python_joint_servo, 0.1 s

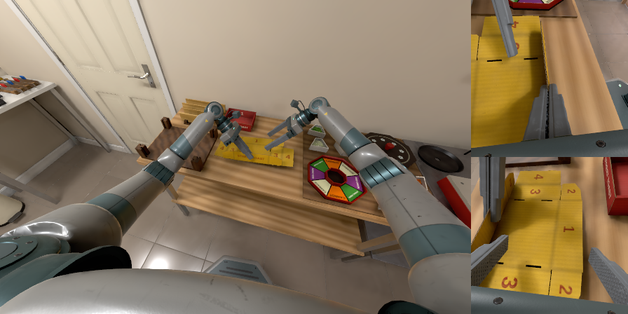R joints 60 23 -53 62 -84 81 -51, 718 -69 62, -10 68 -72, 96 -11 -24, 128. L joints 44 16 -33 81 -98 97 -50, 607 15 56, -26 -68 -69, -97 14 22, 1. Torso joints 755. Base. Camera 132 12 625, 62 10 -78, 15 -99 0
right.servo_j([1.050, 0.398, -0.930, 1.083, -1.470, 1.413, -0.892])
right.gripper.move(0.128)
left.servo_j([0.773, 0.277, -0.582, 1.413, -1.716, 1.698, -0.871])
left.gripper.move(0.001)
torso.move(0.755)
base.move(0.000, 0.000, 0.000)

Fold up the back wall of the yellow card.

right.servo_j([1.030, 0.368, -0.937, 1.038, -1.488, 1.374, -0.932])
left.servo_j([0.878, 0.225, -0.648, 1.105, -1.565, 1.785, -0.898])
left.gripper.move(0.000)
torso.move(0.756)
